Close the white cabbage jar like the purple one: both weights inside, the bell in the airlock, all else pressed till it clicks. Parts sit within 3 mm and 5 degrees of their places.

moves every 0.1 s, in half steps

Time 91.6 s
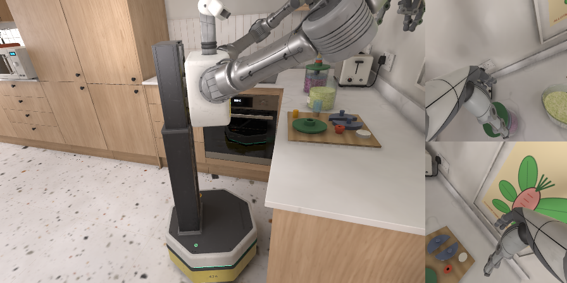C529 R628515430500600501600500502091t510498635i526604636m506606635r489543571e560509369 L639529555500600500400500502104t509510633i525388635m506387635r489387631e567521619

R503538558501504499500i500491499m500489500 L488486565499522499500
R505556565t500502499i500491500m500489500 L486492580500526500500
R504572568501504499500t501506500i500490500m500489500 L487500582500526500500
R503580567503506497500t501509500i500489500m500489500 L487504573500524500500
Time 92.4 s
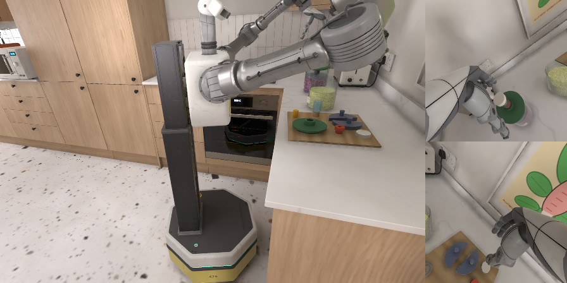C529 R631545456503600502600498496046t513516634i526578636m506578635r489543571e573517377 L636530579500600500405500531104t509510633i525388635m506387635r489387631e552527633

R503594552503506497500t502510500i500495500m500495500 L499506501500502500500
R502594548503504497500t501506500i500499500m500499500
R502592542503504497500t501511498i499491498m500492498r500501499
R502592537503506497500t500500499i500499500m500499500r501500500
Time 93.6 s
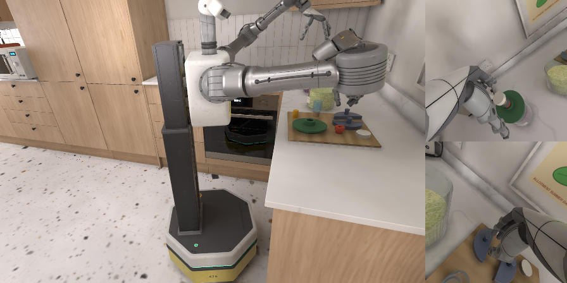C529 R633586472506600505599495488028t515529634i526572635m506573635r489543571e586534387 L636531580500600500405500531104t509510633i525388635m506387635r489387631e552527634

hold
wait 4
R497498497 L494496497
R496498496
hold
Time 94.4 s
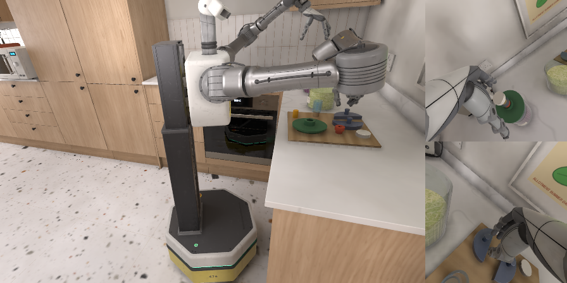C529 R633586472506600505599495488028t515529634i526573635m506573635r489543571e586534386 L635531580500600500405500531104t509510633i525388635m506387635r489387631e552527634

hold
R499498499
R500498500
R504494501
R510492504
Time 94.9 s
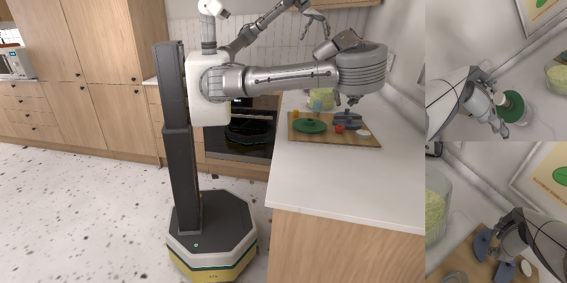C529 R633586472506600505599495488028t515529634i526573635m506573635r489543571e586534387 L635531580500600500405500531104t509510633i525388635m506387635r489387631e552527634

R521492510
R529498513
R525504512
R514506506
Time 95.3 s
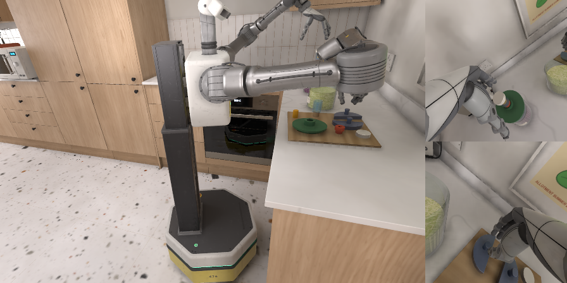C529 R638585474505600505599495488028t515529634i526573635m506573635r489543571e588534390 L635531580500600500405500531104t509510633i525388635m506387635r489387631e552527634

R504502501
hold
hold
hold
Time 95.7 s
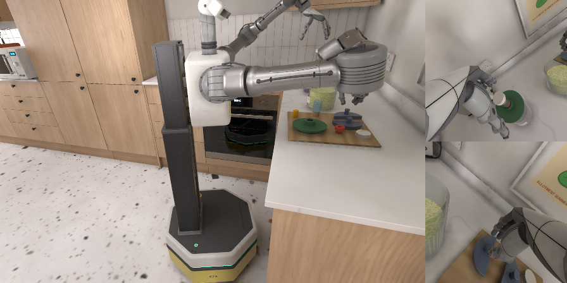C529 R639586475506600505599495488028t515529634i526573635m506573635r489543571e588535390 L635531580500600500405500531104t509510633i525388635m506387635r489387631e552527634

hold
R499506499
R499514499
R499526499
R499532499
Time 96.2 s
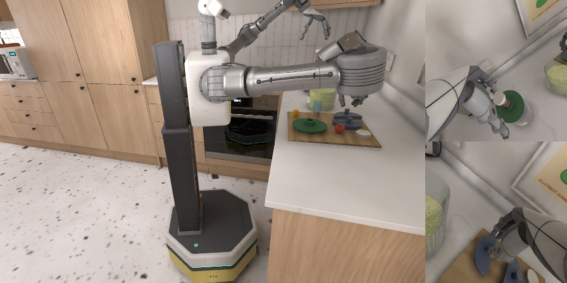C529 R639589475506600505599495488028t515529634i526573635m506573635r489543571e589536390 L635531580500600500405500531104t509510633i525388635m506387635r489387631e552527634

R497528500
R497516500
R497506497
hold
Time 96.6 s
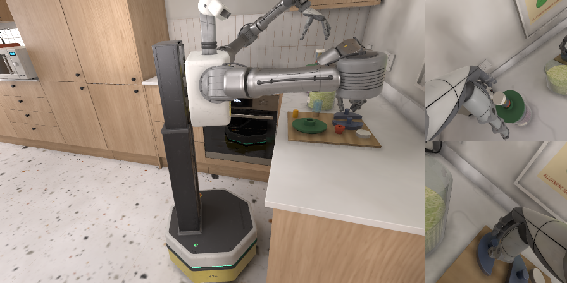C529 R639593475506600505599495488028t515529634i526573635m506573635r489543571e589539391 L635531580500600500405500531104t509510633i525388635m506387635r489387631e552527634

hold
hold
R499500499t501504500i500497500m500497500
Rt501508500i500493500m500494500
R497500500499502499500t502511500i500490500m500491500
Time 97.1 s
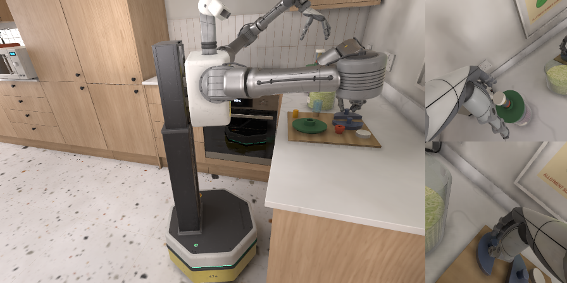C529 R639594475506600505599495488022t515532634i526570635m506570635r489543571e589539390 L635531580500600500405500531104t509510633i525388635m506387635r489387631e552527634

Rt501504500i500495500
Rt500498500i500495500
Rt500503499i500498499m500499499
Rt501511497i499495498m500497498r500501498
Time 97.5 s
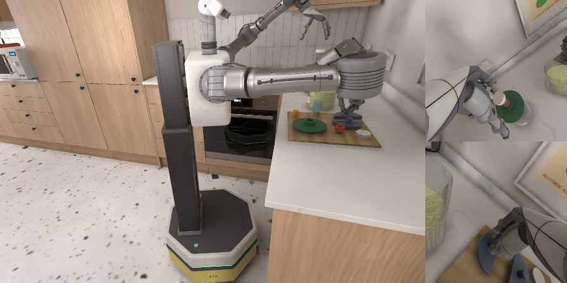C529 R639594475506600504599494487013t516535634i526563635m506565635r489543571e589539391 L635531580500600500405500531104t509510633i525388635m506387635r489387631e552527634

Rt502517495i499494497m500495497r500500497
R497492497t501512496i499495498m500495498r500500497
R499480499t501510497r500500497
R499462499t500511497m500494498r500500497
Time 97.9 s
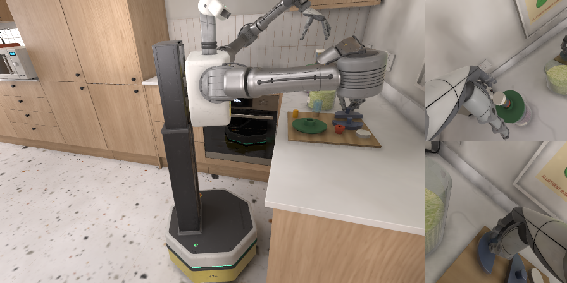C529 R639591475506600504599494487010t516538634i526563635m507565635r489544567e589538391 L635531580500600500405500531104t509510633i525388635m506387635r489387631e552527634

R496444501t500511497r500500497
R496422507t500511497r500500497
R494408517t501513496i499494498r500501497
R492402530t501515495i498493498m499493497r500501497
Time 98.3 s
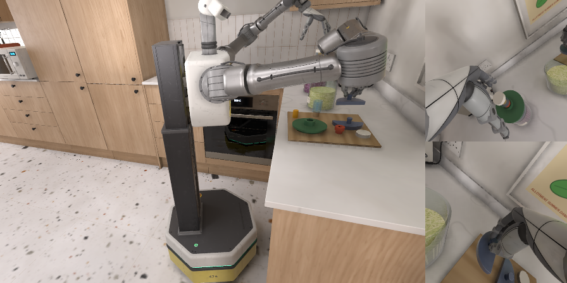C529 R639575477506600504599494487010t516538634i526563635m507565635r489544563e589530393 L635531580500600500405500531104t509510633i525388635m506387635r489387631e552527634

R491400542500502500500t501515495m499492497r500501497
R486406555t501516495i498492498
R483414569t501515495r500501498
R482430582t501516494r500502499
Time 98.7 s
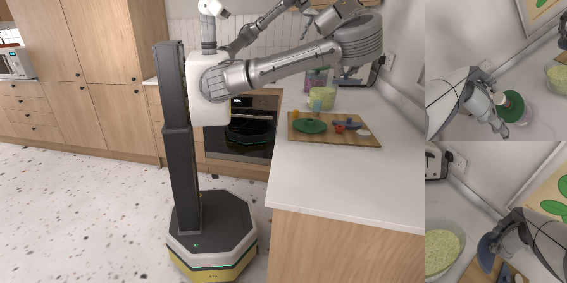C529 R637557490506600504599495486009t516538634i525563635m506564635r489545561e591520404 L635531580500600500405500531104t509510633i525388635m506387635r489387631e552527634

R480446592t500515495i499492497
R480468597500502500500t500515495
R481482596t500515495m500492496
R480498586t500515495
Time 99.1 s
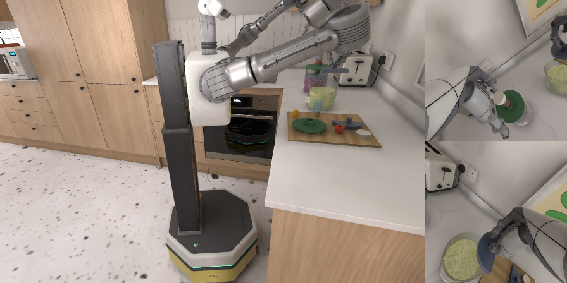C529 R633551511505600503599495486009t516538634i526562635m506564635r489547560e594513424 L635531580500600500405500531104t509510633i525388635m506387635r489387631e552527634

R482506573t500515494
R486514555501500499500t500516495 L497496494
R491518539t500516495
R493516521t500516495
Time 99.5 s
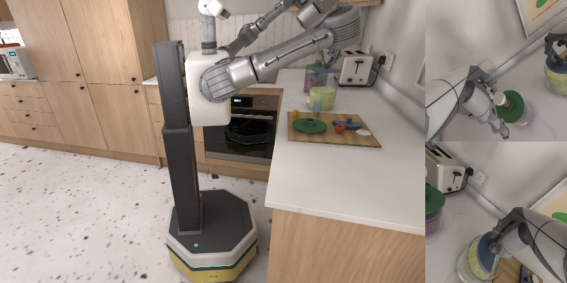C529 R631555522506600504599495485009t516538634i526562635m506564635r489547560e595513436 L635531580500600500405500531104t509510633i525388635m506387635r489387631e552527633

R494512508t500516495
R497504500t500516495
R499500499501500499500t500516495m500493497
Rt499516494
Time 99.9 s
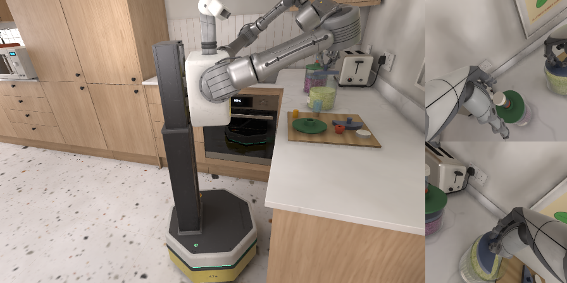C529 R631556523506600504599494485009t516538634i526562635m506564635r489547560e596514438 L635531580500600500405500531104t509510633i525388635m506387635r489387631e552527633

Rt499516494
Rt499516495
Rt499516495
Rt499516495
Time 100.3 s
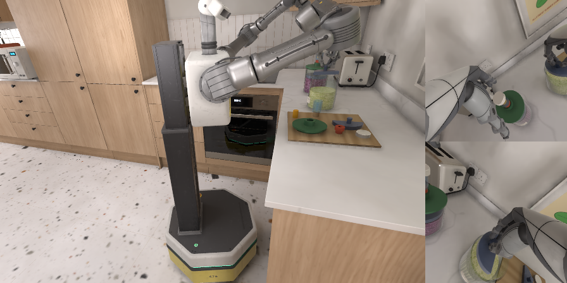C529 R631556523506600504599494485009t516538634i526562635m506564635r489547560e596514438 L635531580500600500405500531104t509510633i525388635m506387635r489387631e552527633

Rt499516495
Rt499516495
Rt499516494
R497498497t499516494
R494502497t499516494
R492508497500500497500t499516495
